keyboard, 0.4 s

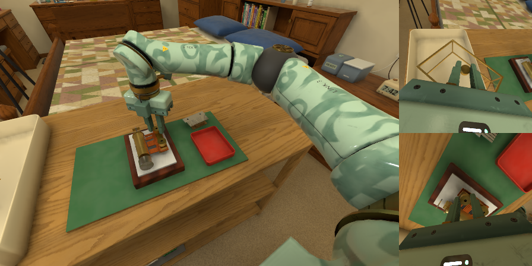R -131 336 356, 0 100 0, 97 0 -24, 24. L -522 232 156, -7 57 82, 100 0 8, 21. Base. Head -31 45. Camera 1225, 0 71 71, 100 0 0

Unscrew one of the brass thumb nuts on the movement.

R> q48 x10 L> x21
